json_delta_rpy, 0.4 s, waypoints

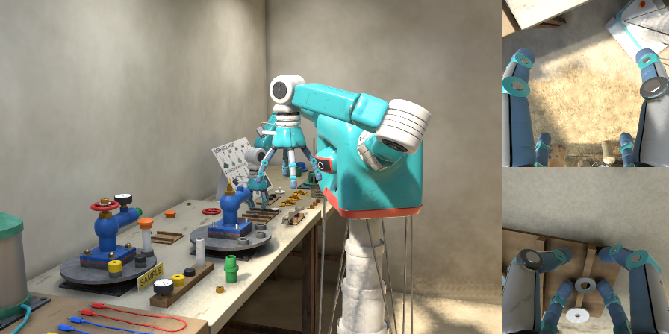R 317 -474 21, -2 0 -100, -86 -51 1, 44, tips 0 -28 123, 29 0 123, 0 29 123, -29 0 123. L 305 402 328, 0 0 -100, 0 -100 0, 126, tips 0 73 123, 73 0 123, 0 -73 123, -73 0 123. Base. Camera 481 1699 605, -6 -98 -19, -100 7 -2

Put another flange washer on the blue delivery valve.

{"right": {"position": {"x": 0.2, "y": -1.1, "z": 0.8}, "grip": 0.27, "thumb": {"thumb_x": 0.0, "thumb_y": 5.0, "thumb_z": 0.0}, "index": {"index_x": -5.0, "index_y": 0.0, "index_z": 0.0}, "middle": {"middle_x": 0.0, "middle_y": -5.0, "middle_z": 0.0}, "ring": {"ring_x": 5.0, "ring_y": 0.0, "ring_z": 0.0}}, "base": {"forward": 0.2, "left": 0.0, "turn_left": 0.0}}
